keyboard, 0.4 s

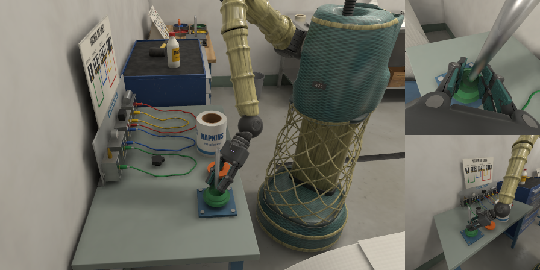R 46 682 722, -52 60 -61, -77 -1 64, 35. Base. Camera 1577, 0 56 83, 100 0 0

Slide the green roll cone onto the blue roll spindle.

> z21
